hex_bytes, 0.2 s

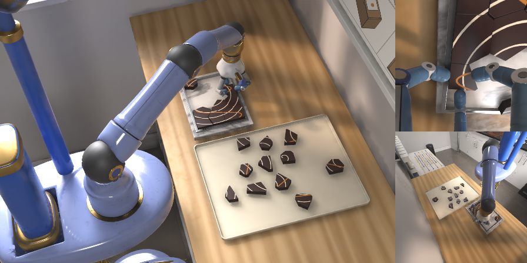R -14 1560 1473, -9 100 1, -99 -9 13, 33, tips 0 -26 133, 21 12 133, -21 10 132. Base. Camera 2428, -6 77 64, 100 8 0

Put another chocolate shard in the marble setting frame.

800800800800800800BEE8007F080182780D8017D980D801800800800
